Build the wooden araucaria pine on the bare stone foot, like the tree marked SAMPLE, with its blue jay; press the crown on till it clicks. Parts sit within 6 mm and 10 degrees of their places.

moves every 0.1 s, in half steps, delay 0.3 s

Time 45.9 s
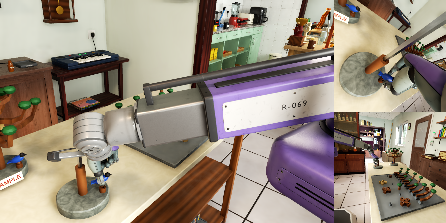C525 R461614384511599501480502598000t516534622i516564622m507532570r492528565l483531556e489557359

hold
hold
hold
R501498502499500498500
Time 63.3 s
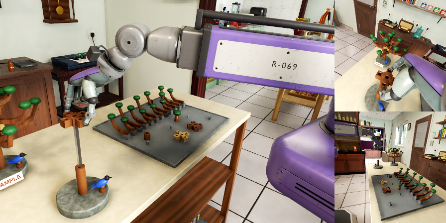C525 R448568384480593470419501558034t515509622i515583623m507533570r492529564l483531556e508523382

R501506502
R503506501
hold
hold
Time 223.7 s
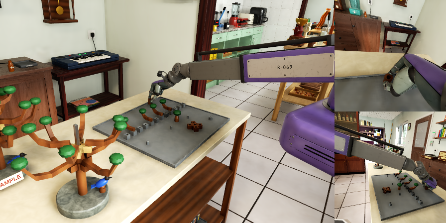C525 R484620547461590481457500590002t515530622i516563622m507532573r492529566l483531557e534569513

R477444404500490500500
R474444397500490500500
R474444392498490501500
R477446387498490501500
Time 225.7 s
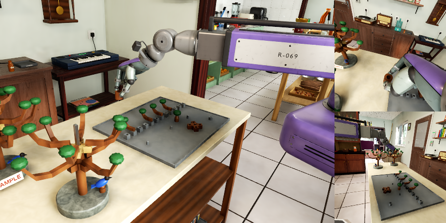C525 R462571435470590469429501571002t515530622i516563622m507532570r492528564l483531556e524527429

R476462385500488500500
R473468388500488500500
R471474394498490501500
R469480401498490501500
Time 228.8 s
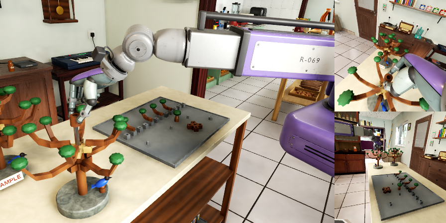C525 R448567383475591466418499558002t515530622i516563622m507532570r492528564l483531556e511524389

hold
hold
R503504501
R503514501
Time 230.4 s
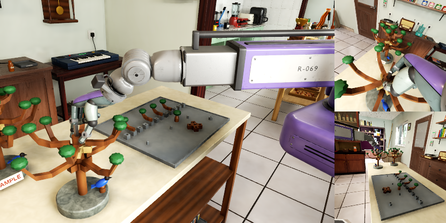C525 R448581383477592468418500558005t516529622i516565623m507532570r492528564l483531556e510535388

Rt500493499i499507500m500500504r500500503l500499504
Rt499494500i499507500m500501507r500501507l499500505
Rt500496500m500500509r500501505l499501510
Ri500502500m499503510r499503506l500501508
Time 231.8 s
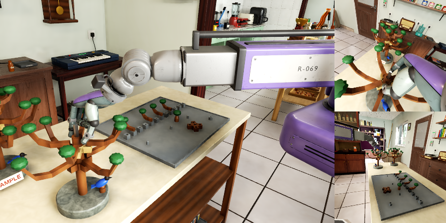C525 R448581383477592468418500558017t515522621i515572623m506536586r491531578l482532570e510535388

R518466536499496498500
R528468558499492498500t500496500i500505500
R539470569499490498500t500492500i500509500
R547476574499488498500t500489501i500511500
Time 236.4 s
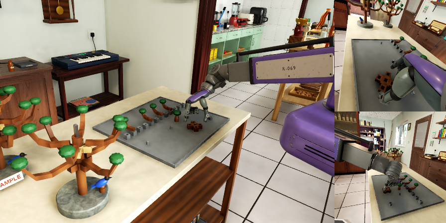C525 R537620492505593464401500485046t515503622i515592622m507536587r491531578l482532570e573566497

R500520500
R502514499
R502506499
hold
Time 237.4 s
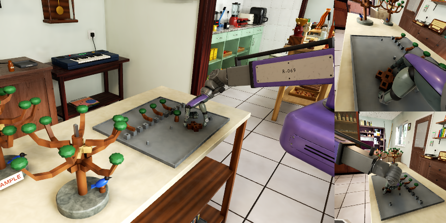C525 R537625492505593464401500485043t515505622i515590622m507536587r491531578l482532570e572571497

hold
Rt500501500i500496500
Rt500509500i500490501m500499497r500499497l501500498
Rt501516499i501483500m500498496r500499496l502499496
Rt501518498i501483500m500498496r500499496
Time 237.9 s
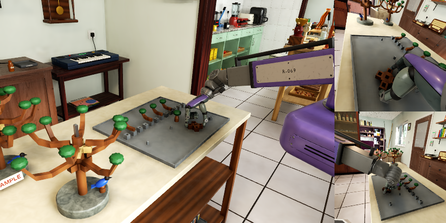C525 R537625492505593464401500485039t515507622i515584623m507536587r491531578l482532570e572571497

Rt501520497i501481499m500498496r500499496l502499496
Rm500498496r500499496l501499496
Rm500498496r500499496
Rt501518498m500499496r500499496l501499496
Rm500499496r500499496l501500497
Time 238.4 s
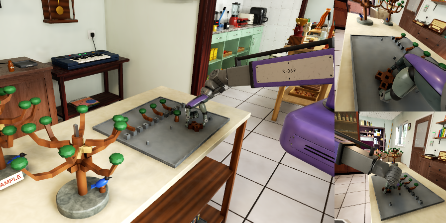C525 R537625492505593464401500485035t515508622i515583623m507533581r492529573l484531563e572571497

Rt501518498m500499496r500499496l501500497
R500496500t501519497m500499496r500499496
R499488498502498499500m500499496r500499496l500500498
R492472484500496500500
R484454468500494500500t500518498m500500497r500500497l500501499
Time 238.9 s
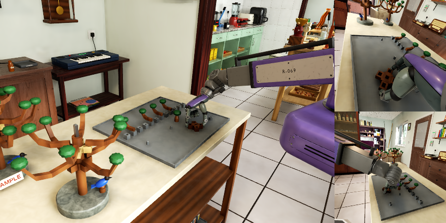C525 R536625492505593464401500485034t515508622i515583623m507532575r492528568l484530559e572571497

R471444451500492500500
R461440442500490500500
R451440433498486501500m500501498r500501498
R445438429498484501500
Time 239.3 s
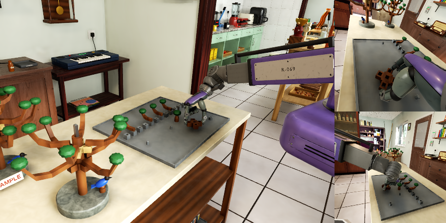C525 R532617486507594465402500481034t515509622i515583623m507532571r492528566l483531557e569564493

R442438426498484501500
R439438424499484503500
R436438421499484503500r500500497
R433438418499482503500
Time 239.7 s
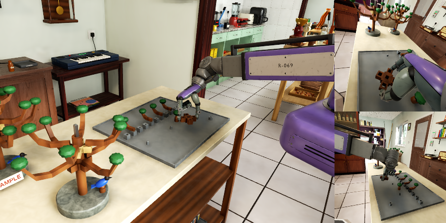C525 R522605472511593466404501471034t515509622i515583623m507532570r492528565l483531557e559555483

R433438418496482501500
R433438418496482501500
R433440418496482501500
R430440417499484503500
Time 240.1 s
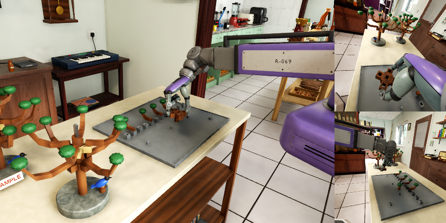C525 R511595458514593467408500461034t515509622i515583623m507533570r492528564l483531557e546545472

R430440417499482503500
R430440415498482501500
R430442417498482501500
R430444417498482501500
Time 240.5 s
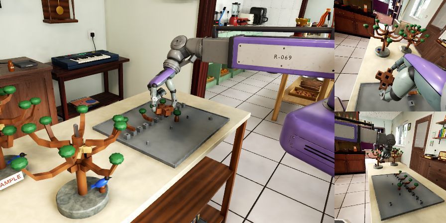C525 R497583442517593469413500450034t515509622i515583623m507533570r492528564l483531557e532536461

R430446415499482503500
R430450415499482503500
R430454415498482501500
R428458416498482501500
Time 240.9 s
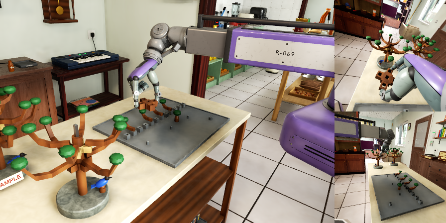C525 R483573426521593471420500440034t515509622i515583623m507533570r492528564l483531557e516527450

R428464416498484501500
R428468416498484501500
R431474419500484500500
R434480422500484500500
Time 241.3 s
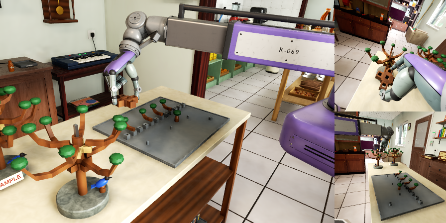C525 R469565410525593474428500430034t515509622i515583623m507533570r492528564l483531557e499521437

R440488426500486500500
R444494431500486500500
R450504442500488500500
R458514450500490500500
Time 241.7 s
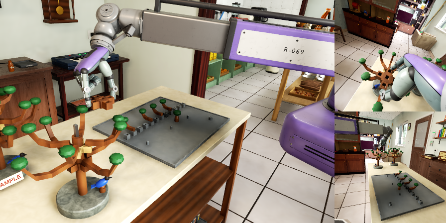C525 R456561394529593477436501423034t515509622i515583623m507533570r492528564l483531557e482517425

R469524463500494500500
R482526475500496500500
R492518486
R499506496501500502500
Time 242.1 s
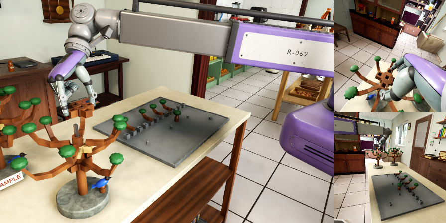C525 R448564384531593480442501419034t515509622i515583623m507533570r492528564l483531557e471519416

hold
hold
hold
hold
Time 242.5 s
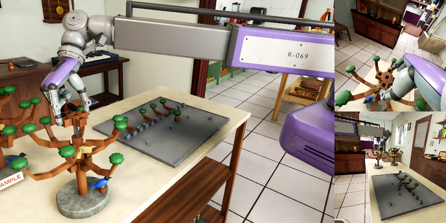C525 R446567383531593480442502418034t515509622i515583623m507533570r492528564l483531557e470521415

hold
R503494501
hold
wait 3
R502502499499500498500
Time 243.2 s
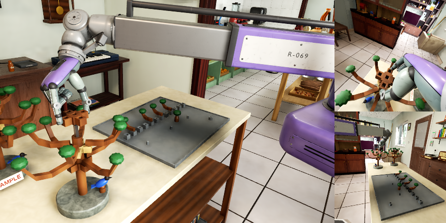C525 R446566383530593480442502418034t515509622i515583623m507533570r492528564l483531557e470521415

R502506499
R502508499
R503510501
R503508501
R503508501
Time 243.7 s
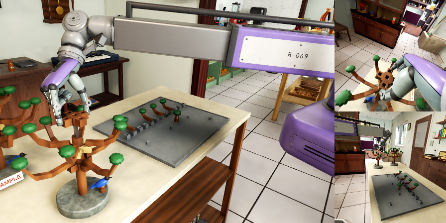C525 R446567383531593480442502418034t515509622i515583623m507533570r492528564l483531557e469522415

R503506501
R503506501
R502504499
hold
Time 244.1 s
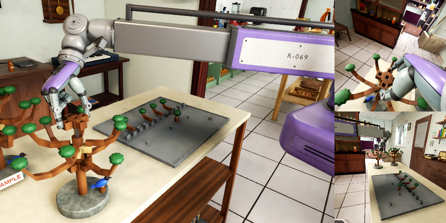C525 R446569383531593480442502418034t515509622i515583623m507533570r492528564l483531557e469524415

hold
R503496501
hold
hold
R503504501
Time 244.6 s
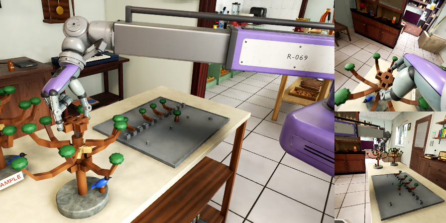C525 R446570383531593480442502418034t515509622i515583623m507533570r492528564l483531557e469524415

R503512501
R503520501
R503524501502502499500
R503522501
R503514501t500514499i501486500r500500499
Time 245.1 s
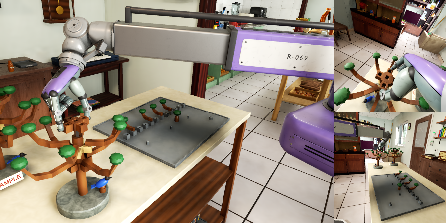C525 R446572383531593480442502418034t515509622i515583623m507533570r492528564l483531557e469526415

R503506501t500505500i500495500l500500501
Rt500499500i500501500r499500500l500500499
Rr499500500l501500500
Rt500499500r500500499l501500500
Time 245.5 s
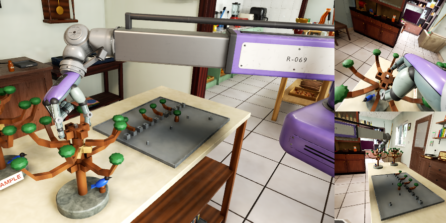C525 R446576383532593480442503419035t515508622i514583623m507533570r493528564l483531557e469529415

Rt500499500i501500500r501500500l500500501
Rt500497500i500502500
Rt500494500i500507499m500500505r500500503l500500502
Rt500495500i500508499m500501510r499499505l500500509
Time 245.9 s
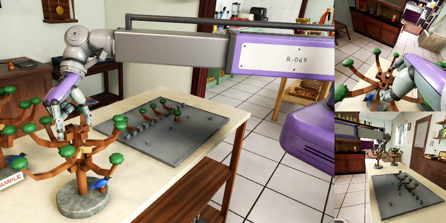C525 R446576383532593480442503419038t515506622i515585623m507533570r493528564l483531556e469529415

Rt500498499i500505499m500502511r499502509l500500506
Rm500502510r499501506l499501509
Rm500503508r499501504
Rr500501503l500501506
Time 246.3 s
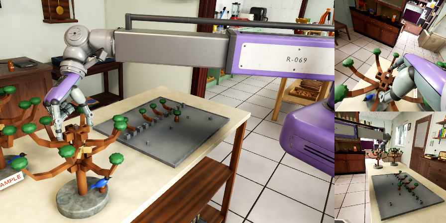C525 R446576383532593480442503419046t515502622i515593621m507533578r492528570l483531562e469529415

Rr500501503
Rl500501503
Rm499500501r499501502l500501502
Rl500501502
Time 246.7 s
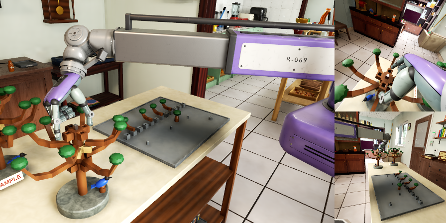C525 R446576383532593480442503419047t515503622i515593621m507536586r492530577l482532569e469529415

hold
R502496499
R502492499
R503484501
R503476501
R505466509
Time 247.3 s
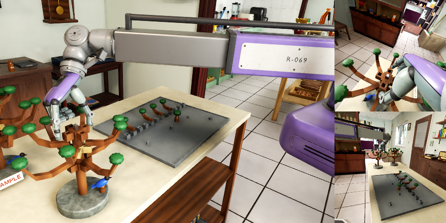C525 R446575383532593480442503419047t515503622i515593621m506536587r491531578l482532570e469529415

R508458521
R511460530
R511468530
R508482521
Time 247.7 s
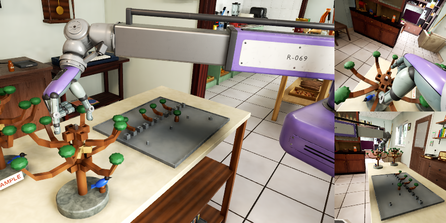C525 R447569385531593481442503419047t515503622i515593621m506536587r491531578l482532570e470524416

hold
hold
hold
hold
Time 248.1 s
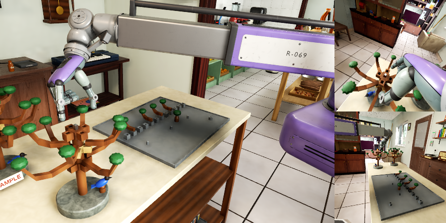C525 R448566389531593480442503419047t515503622i515593621m506536587r491531578l482532570e471521420

Rt500499501i502501500m500502504
Rt500495501i504505499m499514520
Rt500491501i506509499m499539534
Rt501489500i506509498m500560531
Ri505507498
Ri503503499m502532503
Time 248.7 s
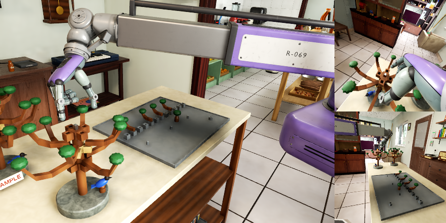C525 R448566389532593480442503419060t514498623i518597621m505549606r491531578l482532570e471521420

Rm501516499
Ri501500500
R503496503t500501500i501499501m500497500
R513492517500502504500t500505500i500496502m500490500
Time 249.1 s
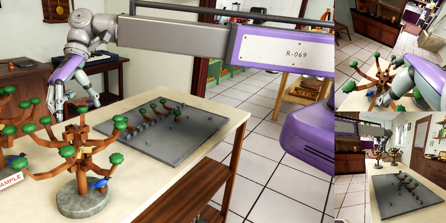C525 R448566389532593480442503419093t515490622i523603619m506601623r491531578l482532570e471521420

R525490533501504508500t500509500i500493502m500487500
R544492560503504514500t500511500i500490503m500489500
R558498581505506519500t500511499i500490502m500489500
R567510603508506522500t500510500i500492502m500489500
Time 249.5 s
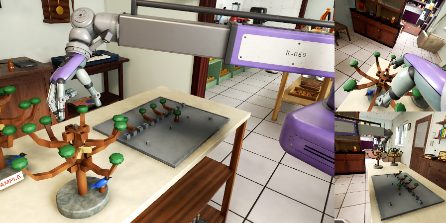C525 R451565393528594480440501420084t515496622i524598621m506593623r491531578l482532570e474520422

R567526616509506524500t500511500i500492501m500489500
R558546626512506521500t499510500i500491500m500489500
R546564634514504520500i500489500m500489500
R536582634515500518500t500506500i500489500m500488500
